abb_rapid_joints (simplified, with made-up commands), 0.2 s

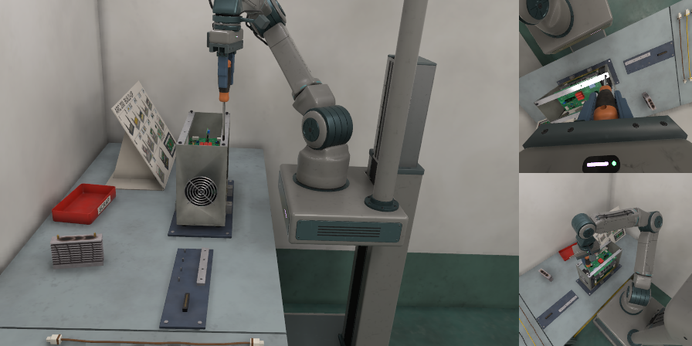R joints 57 49 128 112 -37 100 -87, 342 109 412, 0 0 -100, 31 95 0, 32. Torso joints 505. Base. Camera 320 1250 639, -6 -92 -38, -100 4 6
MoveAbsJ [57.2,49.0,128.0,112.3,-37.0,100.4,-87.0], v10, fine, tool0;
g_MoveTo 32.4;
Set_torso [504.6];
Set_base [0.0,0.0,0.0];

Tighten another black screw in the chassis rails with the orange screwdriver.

MoveAbsJ [57.2,49.0,127.9,112.6,-37.1,100.1,-86.8], v20, fine, tool0;
g_MoveTo 22.7;
Set_base [0.1,0.0,0.0];
